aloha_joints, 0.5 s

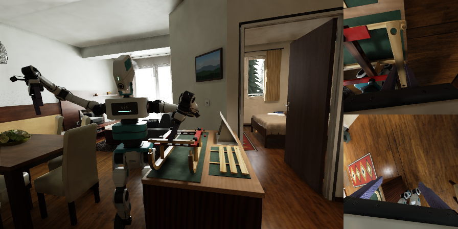R joints -5 115 32 80 -49 100 -129, 407 -435 445, 26 32 -91, -60 -69 -42, 128. L joints 77 61 -56 78 -75 110 -82, 464 358 238, -10 -40 -91, 97 -25 0, 27. Torso joints 390. Base. Camera 1344 390 504, -99 -2 -14, -2 100 -5
[1.349, 1.070, -0.974, 1.362, -1.309, 1.914, -1.438, 0.21, -0.081, 2.000, 0.557, 1.401, -0.862, 1.752, -2.253, 1.00, 0.390, 0.000, 0.000, 0.000]

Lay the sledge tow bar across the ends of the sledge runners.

[1.327, 1.004, -0.997, 1.282, -1.356, 1.870, -1.475, 0.00, -0.081, 1.999, 0.557, 1.401, -0.863, 1.752, -2.253, 1.00, 0.390, 0.000, 0.000, 0.000]
